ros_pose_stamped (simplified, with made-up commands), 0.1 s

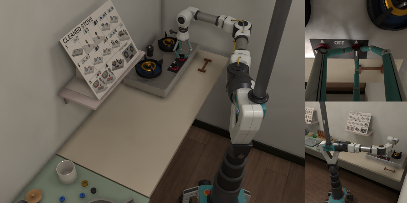R 268 -739 94, -1 0 -100, -82 -58 1, 28, tips 0 -19 197, 17 10 198, -18 14 198. Base. Camera 409 1045 1434, 2 -71 -70, -100 -3 0
pose: {position: {x: 0.2676, y: -0.7395, z: 0.0945}, orientation: {x: 0.888, y: -0.460, z: -0.002, w: 0.002}}
gripper: {position: 0.0282}
thumb: {thumb_x: 0.0000, thumb_y: -0.0187, thumb_z: 0.1970}
index: {index_x: 0.0172, index_y: 0.0098, index_z: 0.1984}
middle: {middle_x: -0.0184, middle_y: 0.0138, middle_z: 0.1981}
base: {forward: 0.0000, left: 0.0000, turn_left: 0.000}

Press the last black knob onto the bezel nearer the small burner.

pose: {position: {x: 0.2664, y: -0.7395, z: 0.0934}, orientation: {x: 0.889, y: -0.458, z: -0.007, w: 0.001}}
gripper: {position: 0.0321}
thumb: {thumb_x: 0.0000, thumb_y: 0.0127, thumb_z: 0.1844}
index: {index_x: -0.0250, index_y: -0.0142, index_z: 0.1765}
middle: {middle_x: 0.0231, middle_y: -0.0132, middle_z: 0.1772}
